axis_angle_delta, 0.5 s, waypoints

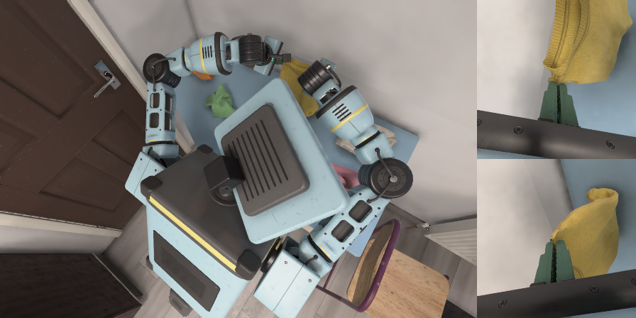R 650 -13 1102, 69 10 -71, -72 10 -69, 3. L 648 153 1104, 70 -11 -71, -71 0 -70, 2. Base. Camera 66 -163 1746, 25 30 -92, 59 -80 -10

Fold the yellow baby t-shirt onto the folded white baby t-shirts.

right position: -3.0 0.0 -2.6; rotation: -0.26 0.90 0.34 1.6; gripper: 0.4
left position: -3.0 0.0 -2.5; rotation: 0.62 0.53 -0.58 2.7; gripper: 0.3
base: 0.0 0.0 0.0
